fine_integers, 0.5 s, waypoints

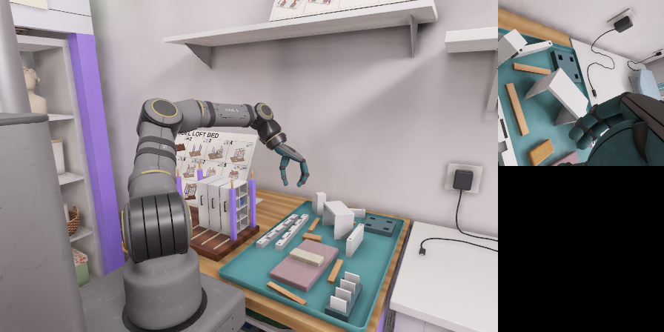R 531 -26 160, -23 -7 -97, 44 -90 -4, 25, tips 13 21 105, 20 58 105, 5 58 106. Base. Camera -245 -390 438, 80 54 -26, 55 -83 -2
53104,-2607,16050,30212,7111,-3713,2481,1298,2079,10460,1974,5825,10506,550,5813,10553,0,0,0

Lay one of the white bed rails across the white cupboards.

53006,-3804,4833,31699,982,-3307,2502,1311,2105,10463,1971,5780,10504,546,5800,10551,-3,-2,0
